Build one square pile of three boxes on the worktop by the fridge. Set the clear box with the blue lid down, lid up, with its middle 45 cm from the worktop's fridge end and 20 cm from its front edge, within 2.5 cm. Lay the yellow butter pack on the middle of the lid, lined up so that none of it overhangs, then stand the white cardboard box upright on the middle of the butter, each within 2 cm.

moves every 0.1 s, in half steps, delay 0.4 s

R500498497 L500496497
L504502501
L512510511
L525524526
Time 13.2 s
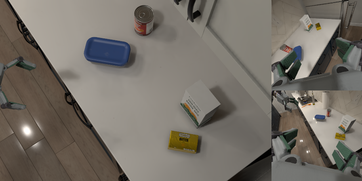C570 R496745251480554582594533501112e523791142 L420758349579560492482510402112e326780287

L538540539
L548554548501500499500
L551562554
R498496496 L551564557
L551564557501500501500
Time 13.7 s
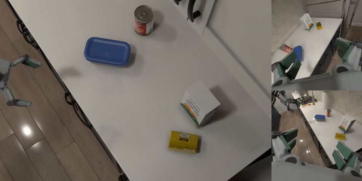C570 R496745251480554582594533501112e523791142 L426764354579560491482510402112e327778290

L551560560
L552558562503498503500
L547550558502498504500e531462552
L538536550502498504500e531464546
L532526545503498505500
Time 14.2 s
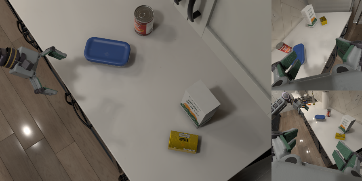C570 R496745251480554582594533501112e523791142 L440782370579560490480509402112e334774301

L528520541503498505500
L523514537503498505500e533470535
L519510533502498507500e534476531
L517506532502498507500e538488526
L517506532502498507500e548504521
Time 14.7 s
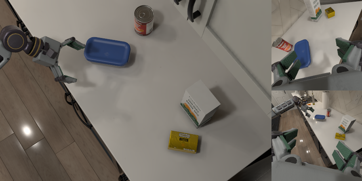C570 R496745251480554582594533501112e523791142 L452793385576564490480509402112e343765313

L517506532500498508500e556516518
L517506532501498511500e565518518
L516508530499498516500e572518516
L516504530499496516500e576512517
L517506529500496518500e577506516
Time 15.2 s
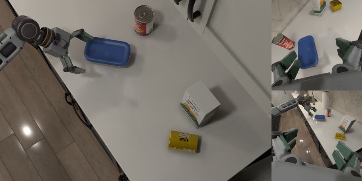C570 R496745251480554582594533501112e523791142 L457796394572569491480508402112e354763320

L514510529500496521500e583498518
L511512529497496524500e589488518
L510508522497496521500e576482514
L506502514499498516500
L503498505
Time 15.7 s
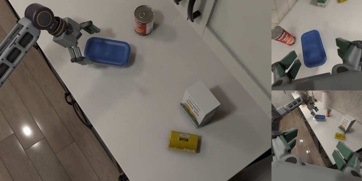C570 R496745251480554582594533501112e523791142 L462800404560580491481503402112e373766324

hold
L498496496501498501500
hold
L498496496
hold
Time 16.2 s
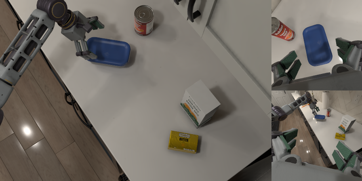C570 R496745251480554582594533501112e523791142 L464801408550586490481500402112e384762326

hold
hold
hold
hold
L498494493
L497492492
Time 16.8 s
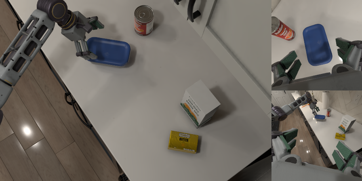C570 R496745251480554582594533501112e523791142 L464801408550586491482500402112e384763326

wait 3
L504502496
L508512497500502500500
L517526496
L524540494500502500500
L529550491
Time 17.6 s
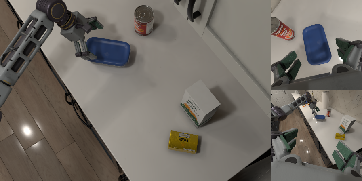C570 R496745251480554582594533501112e523791142 L464801408550586491482500402112e383763326

L533552490
L528544490
L518532492
L511518494
L508510494
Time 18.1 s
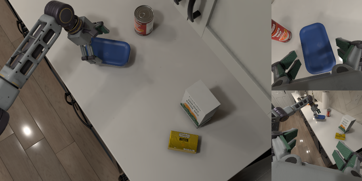C570 R496745251480554582594533501112e523791142 L470812407550586490481499402112e391765325

L504504496
hold
hold
hold
hold
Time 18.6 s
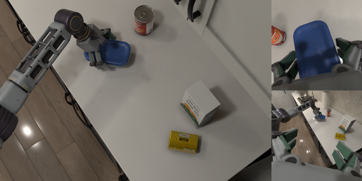C570 R496745251480554582594533501112e523791142 L475820406550586490481500402112e395766324

L497494495500500500460
L498496496500500500460
L498496496500500500460
L500496494500500500460
L500496494500500500490
L498496496500500500490
L498490496500500500490
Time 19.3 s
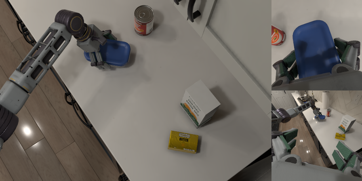C570 R496745251480554582594533501112e523791142 L475820406550586490481500402097e395766324

L498482496
L504468490501502499500
L512456478501508499500
L525458460500514500500
L543466440500520500500
L555480423500526500500
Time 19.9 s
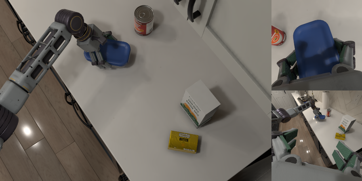C570 R496745251480554582594533501112e523791142 L475818406550586490481500402097e394766324

L558492420499528501500e524506492
L557500422499528501500
L557504422500526500500
L553504426499522499500
L541504440499518499500
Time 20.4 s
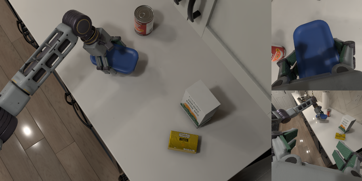C570 R496745251480554582594533501112e523791142 L485810392547586482464500407097e395768323

L530502454500514500500
L520502469500508500500
L510498482
hold
hold
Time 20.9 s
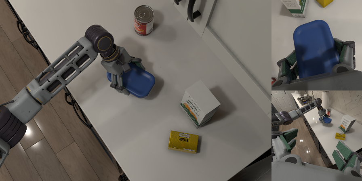C570 R496745251480554582594533501112e523791142 L498812374542586472445500416097e401772320

L498496496
hold
hold
hold
L499502499
L500510500
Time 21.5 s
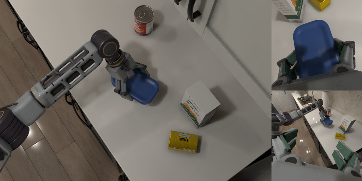C570 R496745251480554582594533501112e523791142 L500813371542586471443500418097e401772320

L500518500
L499522499
L498520496
L498514496
L500506497
hold
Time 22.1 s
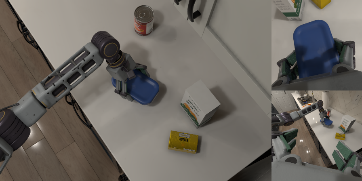C570 R496745251480554582594533501112e523791142 L501818372542586471443500418097e402773319

hold
hold
L498502496501502501515
R500498497
L500498497500500500500
hold
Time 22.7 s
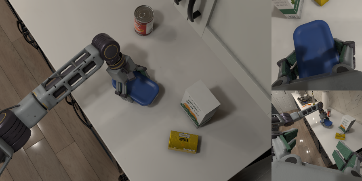C570 R496745251480554582594533501112e523791142 L501819372542586471443500418097e403774319

L496488496
L493476499
L488456505
L482434508
L488426495500496500500e488480513
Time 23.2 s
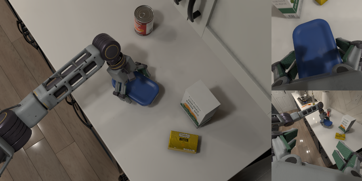C570 R496745251480554582594533501112e523791142 L501820372542586471443500418112e403774319

L510430468500490500500
L534448442500486500500
L550472424500484500500
L558488418500482500500
L559494416500480500500
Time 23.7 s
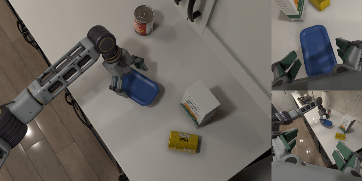C570 R496745251480554582594533501112e523791142 L498806372542586472445500416112e398771321

L559498416500480500500
L559502416500480500500
L558502418500480500500
L558504418500480500500e533516481
L555504421500482500500
